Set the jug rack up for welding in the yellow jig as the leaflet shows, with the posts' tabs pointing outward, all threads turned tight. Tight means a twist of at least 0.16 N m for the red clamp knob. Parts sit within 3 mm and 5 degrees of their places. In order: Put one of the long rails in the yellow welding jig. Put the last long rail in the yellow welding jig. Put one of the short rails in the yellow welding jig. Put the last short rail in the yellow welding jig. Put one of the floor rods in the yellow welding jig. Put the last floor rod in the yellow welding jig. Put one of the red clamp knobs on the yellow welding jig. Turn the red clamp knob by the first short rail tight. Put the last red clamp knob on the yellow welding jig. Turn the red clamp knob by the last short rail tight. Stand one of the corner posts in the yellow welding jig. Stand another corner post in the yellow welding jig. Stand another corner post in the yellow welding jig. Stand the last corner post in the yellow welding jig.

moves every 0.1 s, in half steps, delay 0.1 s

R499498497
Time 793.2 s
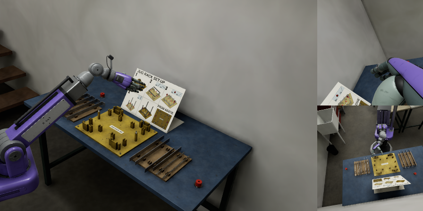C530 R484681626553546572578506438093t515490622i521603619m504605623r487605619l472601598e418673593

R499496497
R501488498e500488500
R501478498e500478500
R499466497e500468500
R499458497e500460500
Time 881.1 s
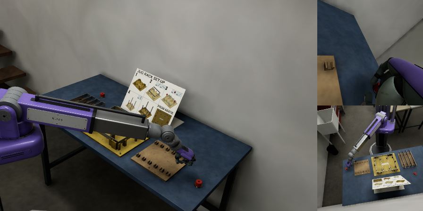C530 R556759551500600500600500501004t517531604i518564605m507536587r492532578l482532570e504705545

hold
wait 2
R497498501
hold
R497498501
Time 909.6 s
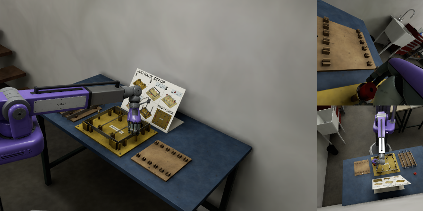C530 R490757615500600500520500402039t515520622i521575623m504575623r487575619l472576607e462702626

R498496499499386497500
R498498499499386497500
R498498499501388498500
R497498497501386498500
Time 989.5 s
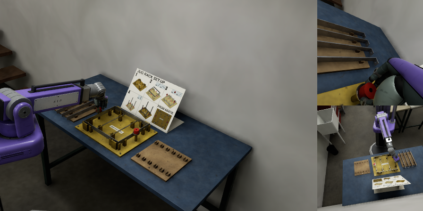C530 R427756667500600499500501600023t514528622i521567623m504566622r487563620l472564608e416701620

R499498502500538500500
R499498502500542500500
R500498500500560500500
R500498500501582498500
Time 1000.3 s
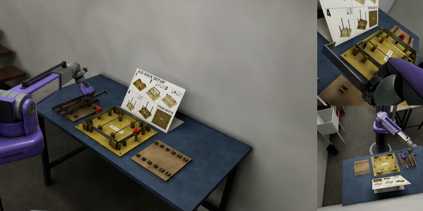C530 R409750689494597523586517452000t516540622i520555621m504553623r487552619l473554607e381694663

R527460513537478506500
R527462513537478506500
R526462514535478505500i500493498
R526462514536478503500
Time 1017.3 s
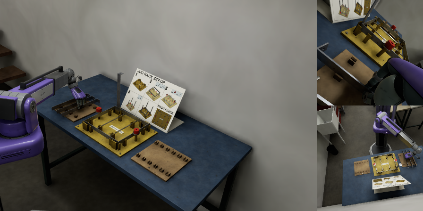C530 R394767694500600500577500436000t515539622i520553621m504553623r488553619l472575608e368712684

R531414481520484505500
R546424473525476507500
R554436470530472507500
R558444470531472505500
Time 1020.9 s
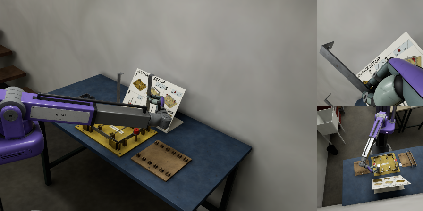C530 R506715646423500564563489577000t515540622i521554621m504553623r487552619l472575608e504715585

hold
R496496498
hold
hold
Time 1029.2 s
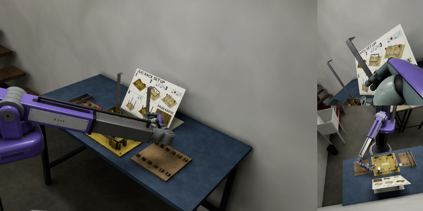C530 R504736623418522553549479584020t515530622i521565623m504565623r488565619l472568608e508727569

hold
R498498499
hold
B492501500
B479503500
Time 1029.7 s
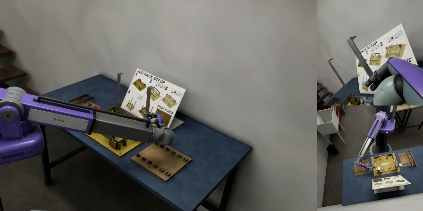C530 R503736623418523553549479585020t515530622i521565623m504565623r488565619l472567608e508727569

R493494497501500498500 B464505500
B453507500
B446508500
B443508499
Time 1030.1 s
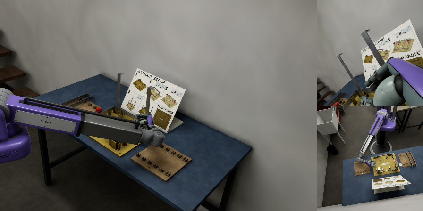C530 R487736617418523553549479585020t515530622i521565623m504565623r488565619l472567608e494726563

B444508499
B449507500
B458506500
B471504500
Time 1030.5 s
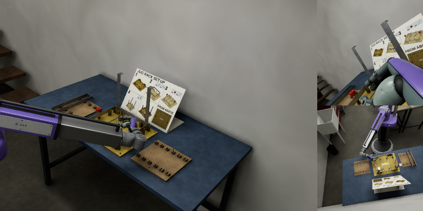C530 R465736608418523553549479585020t515530622i521565623m504565623r488565619l472567608e472727555

B485502500
hold
hold
hold
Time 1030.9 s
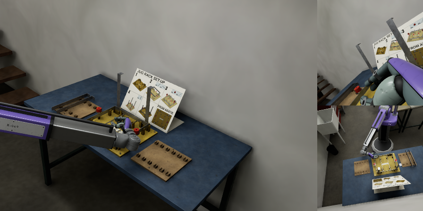C530 R460736606418523553549479585020t515530622i521565623m504565623r488565619l472567608e465726552

hold
R479500521500496491500
R460502548498490481500
R442504573497486472500
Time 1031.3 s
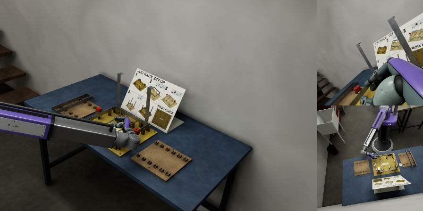C530 R458737609418526551547478586020t515530622i521565623m504565623r488565619l472567608e464726553

R435506584495484467500
R429508588496482465500
R428508590496482465500
R428506590496482465500
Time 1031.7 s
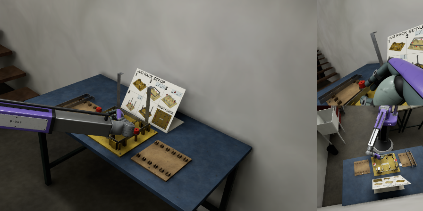C530 R445739625421546541530471591020t515530622i521565623m504565623r488565619l472567608e456721569

R425506591494482464500
R425508591496480465500
R426508589496480465500
R430508585498480466500
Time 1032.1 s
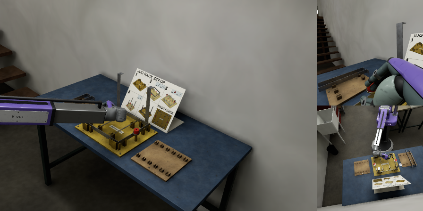C530 R431742643430565529511469595020t515530622i521565623m504565623r488565619l472567608e445715589

R432508581498480466500
R434508577500478467500
R434508576499476469500
R438508573501476470500
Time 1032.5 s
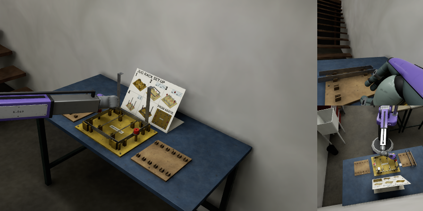C530 R418745660443580518489471595020t515530622i521565623m504565623r488565619l472567608e434710608

R440510569501474470500
R441512565503474470500
R444510564502474472500
R445510563502472472500
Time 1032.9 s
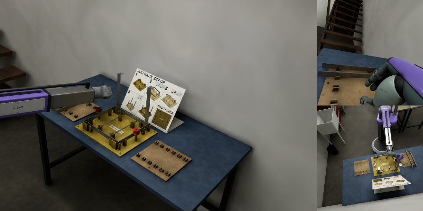C530 R406748674458590509467475591020t515530622i521565623m504565623r488565619l472567608e423707626

R445510563502472472500
R446512561502472472500
R446512561501472474500
R446512561501470474500
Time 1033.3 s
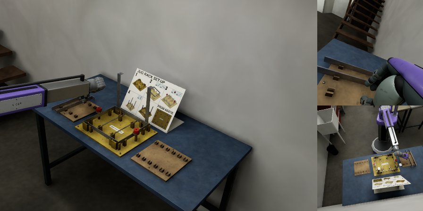C530 R396751686475597503445483582020t515530622i521565623m504565623r488565619l472567608e413704642

R446512559502472472500
R450514556501472474500
R454518552500476476500
R465524537502480481500
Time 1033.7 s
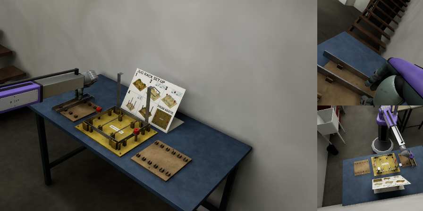C530 R386754698492600500428495569020t515530622i521565623m504565623r488565619l472567608e401702659

R477526522501488487500
R490518508501494494500
hold
hold
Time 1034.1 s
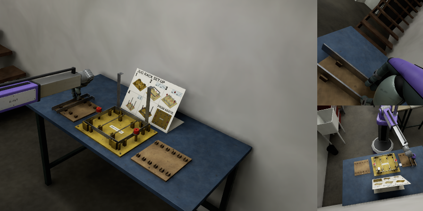C530 R383759703500600500423500564020t515530622i521565623m504565623r488565619l472567608e394705666

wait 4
R500496496
hold
hold
R501498498
hold
R501508498
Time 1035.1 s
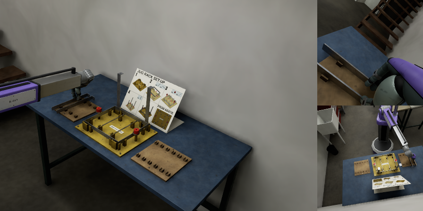C530 R383759703500600500423500564020t515530622i521565623m504565623r488565619l472567608e394705666

R501528498
R501544498t500504500i500495499m500496500r499498501l500497500
R501548498t500505500i500493499m500494500r499497501l500495500
R501536498t500505500r500496500
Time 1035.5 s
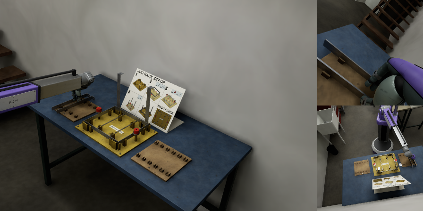C530 R383764703500600500423500564018t515531622i521564623m504564623r488565619l472567608e395709666

Rt500505500i500498500m500495500r500494500l500496500
R499502497t500502500i500501500m500499500l500496500
Rt500505498i500498499m500498499
Rt500501500i500499500m500499500l500501500
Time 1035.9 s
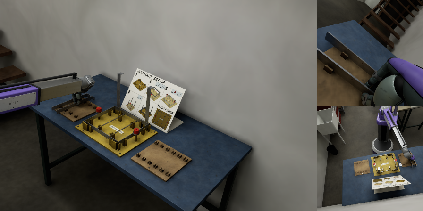C530 R383769703500600500423500564007t515537622i521559622m504558623r487559620l472561608e395714666

Rt500502499m500498500l500499500
Rt501506498i500498499m500498499r500495500l500495500
Rt501511496i500495499m500497499
Rt501511496i500494499m500497499r500495500l501495499
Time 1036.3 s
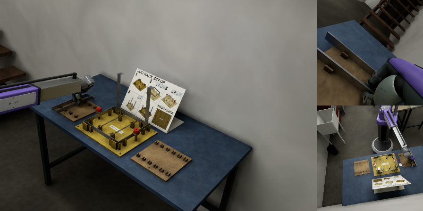C530 R383769703500600500423500564003t515539621i521557622m504556623r487557620l472559608e395714666

Rm500497499r501496499
Rt501510496m500496499r501495498l500498500
Rt501511496i499496499l500498500
Rt501512496m500496499
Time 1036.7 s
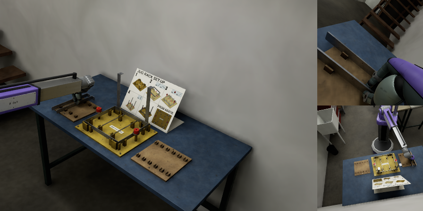C530 R383769703500600500423500564000t515540621i521555621m504555622r487554620l472554607e395714666

Rr500497499
hold
R499492497
R499468497
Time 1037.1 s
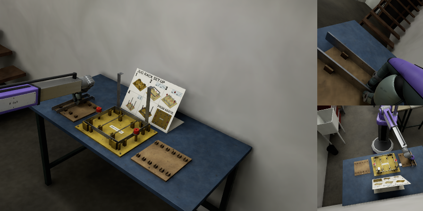C530 R383769703500600500423500564000t515540622i520554621m504555623r487554620l472553607e395714666

R502440496t502512495
R508428482500506491500
R519430463499512482500l500499500
R532438440501518474500t501512495
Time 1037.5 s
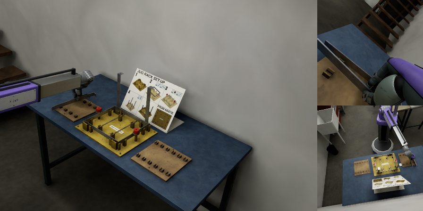C530 R385759701504600500424503565000t516541622i520555621m504554623r487552619l472553607e394706665

R541446426501522470500
R543452421501524465500t500512495
R546452420499524464500
R546454420499522464500
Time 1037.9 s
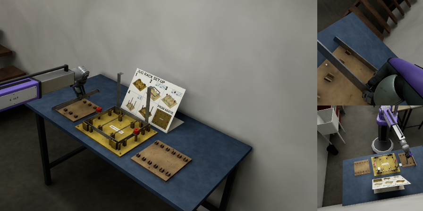C530 R393749687524597498437517576000t516541622i520555621m504554623r487552619l472552607e389693650

R548454419499522464500
R548456419500524462500
R548456419500524462500
R547456418500524462500
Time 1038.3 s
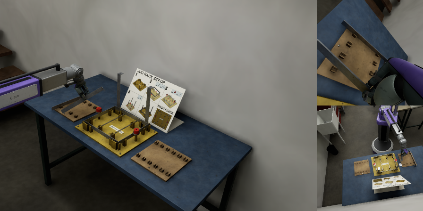C530 R404740671546588492456531584000t516541622i520556621m504554623r487552619l472552607e383685634

R548456419499524464500
R548458419499524464500
R550458420500524462500
R551458418500524462500
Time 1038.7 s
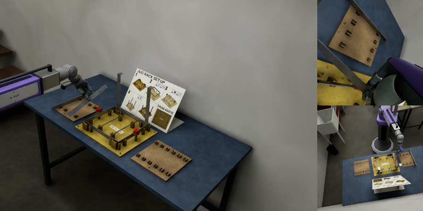C530 R414732655564575483479538590000t516541622i520556621m504554623r487552619l472552607e378681620

R552458420500522462500
R555460419500524462500
R556462420500524462500
R557464423500524462500
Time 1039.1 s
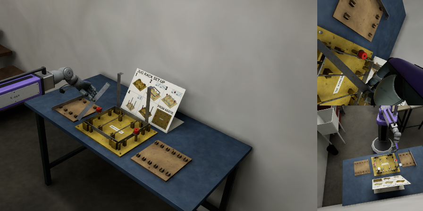C530 R425723639577558472503540591000t516541621i520556621m504554623r487552619l472552607e374680609

R557468425500522462500
R558470427500522462500
R559474428501522463500
R559478428501522463500
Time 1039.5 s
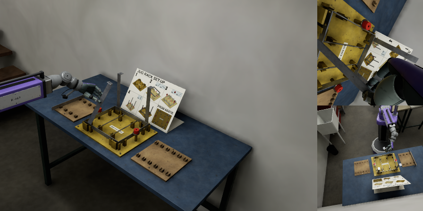C530 R437716624583538460527536589000t516541621i520556621m504554623r487552619l472552607e374682601

R562482427502522461500
R564484428502522461500
R566488429501524463500t499512495
R562494432501522465500
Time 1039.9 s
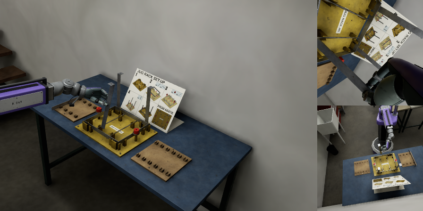C530 R449712609583518448547525584000t516541621i520556621m504554623r487552619l472552607e378689595

R557500438501520465500
R541512453502516472500
R527522470502510481500
R511518485
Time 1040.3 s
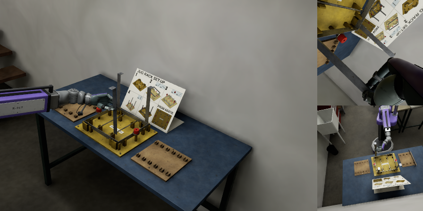C530 R459713598578503438562513578000t516541621i520556621m504554623r487552619l472552607e385698591

R503508495500502496500
hold
hold
R501498498
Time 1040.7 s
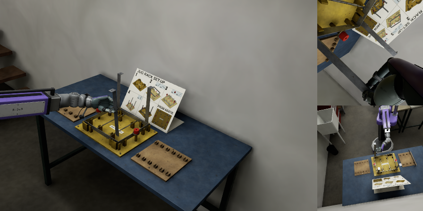C530 R460715597577500437563511577000t516541621i520556621m504554623r487552619l472552607e386702591

hold
R499498497499500502500
R497504492499498506500
R494510489499498511500
R492516488499498511500
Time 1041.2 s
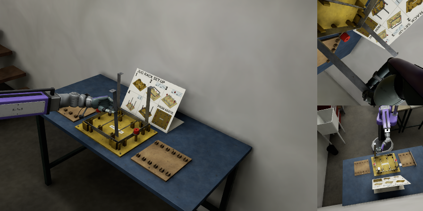C530 R460716597578502437562513577000t516541621i520556621m504554623r487552619l472552607e386702591

R492518488500500509500
R495514491t498512494
R498504495501500503500
hold
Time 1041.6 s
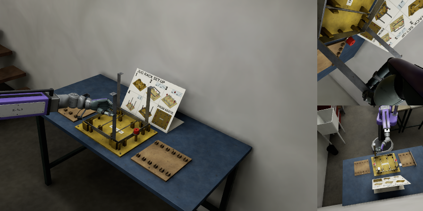C530 R459719595578506437561516577000t515541621i520556621m504554623r487552619l472552607e385702589

hold
R501498498
hold
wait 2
R501500498
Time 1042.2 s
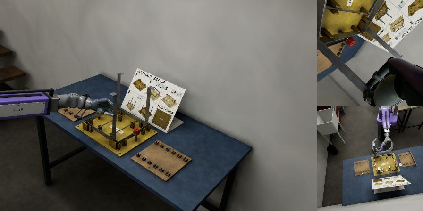C530 R459719595578506438561516578000t515541621i520556621m504554623r487552619l472552607e385702589

hold
hold
R499496497
hold
R499500497500498500500
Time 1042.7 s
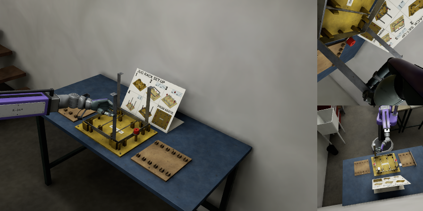C530 R459719596578506438561516578000t515541621i520556621m504554623r487552619l472552607e386702589

R497506497499496497500
R495508496499496497500
R497508497
R501508498
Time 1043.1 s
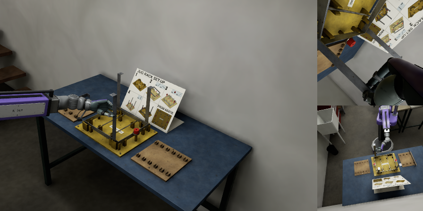C530 R459720595579505439560516579000t515541621i520556621m504554623r487552619l472552607e385703588

R504504502
R506500505
R507498508
R507500508
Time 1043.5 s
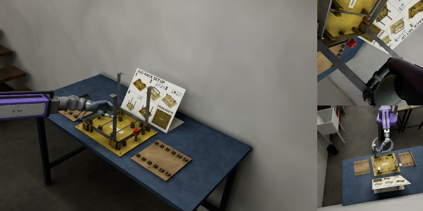C530 R459722596579505439559516579000t515541621i520556621m504554623r487552619l472552607e386705589

R505502504
R504504502
R502506501
R499508497
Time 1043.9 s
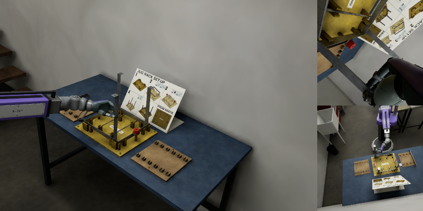C530 R461722598579505439559516579000t515541621i520556621m504554623r487552619l472552607e387705590

R496508494498498504500
R494508493496500505500
R494508493496500505500
R496508494497500503500
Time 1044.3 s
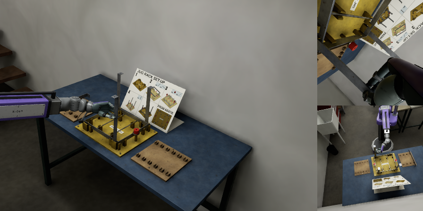C530 R460724597579506439559518579000t515541621i520556621m504554623r487552619l472552607e387706590

R498508495497500503500
R498508495
R499510497
R499510497
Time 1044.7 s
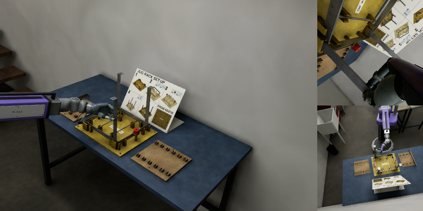C530 R460727597579506439559521578000t515542621i520556621m504554623r487551619l472552607e386707589

R499510497
R499510497
R499510497
R499510497
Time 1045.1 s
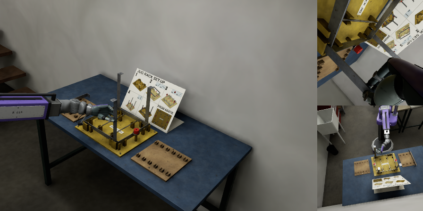C530 R460729597579506439559521578000t515542621i520556621m504554623r487551619l472552607e386709589

R499510497
R499510497
R501510498
R499510497
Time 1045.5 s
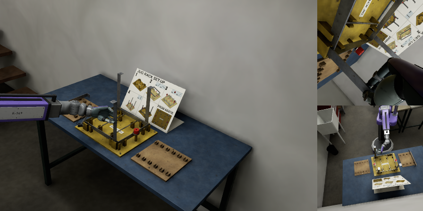C530 R460732597579506439559521578000t515542621i520556621m504554623r487551619l472552607e387711589

R499512497
R499510497
R501510498t497511495i501494498m500497498r500499500
R499506497
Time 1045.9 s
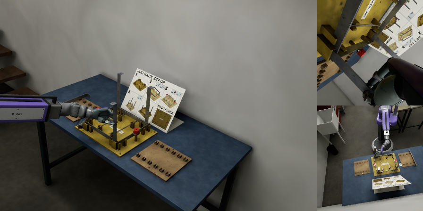C530 R460734597579506439559521578000t515542621i520556621m504554623r487551619l472552607e387714590

R499502497
hold
hold
R501502498t499506498i500497499m500498499
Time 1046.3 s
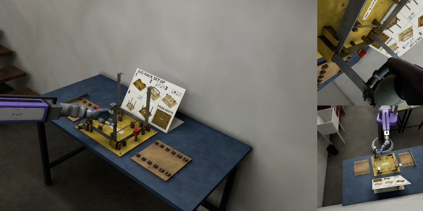C530 R460735596579506439559521578000t515542621i522557621m504554622r487551619l472552607e387714590

Rt501500500i499500500m500500501
Rt500499500i500501500m500501500r500501500l500501500
R499500497i500501500
Rt500500499i501501500m500501499r500502500l500502500
